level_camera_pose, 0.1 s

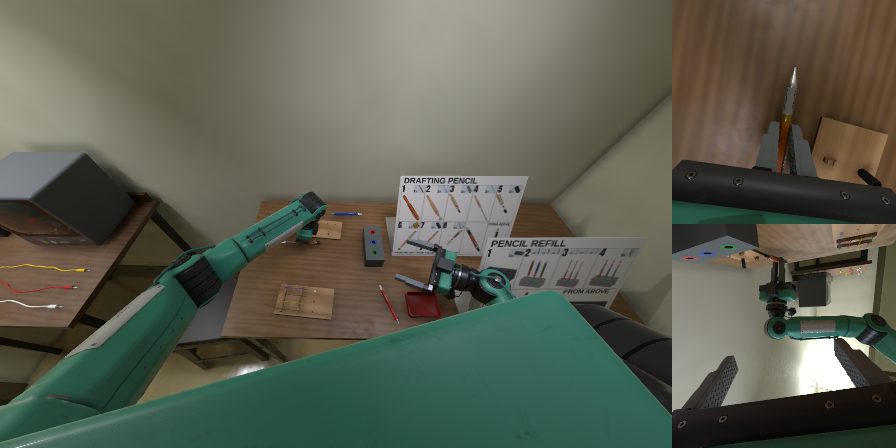R 195 556 315, -90 9 43, -42 10 -90, 110. L -137 713 481, -30 95 1, 1 -1 100, 12. Camera 745, 0 78 62, 100 0 0
R549639329410509543458510410110 L466678370470595501501499600012

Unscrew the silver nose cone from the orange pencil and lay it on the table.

L466670370470595501501500600000
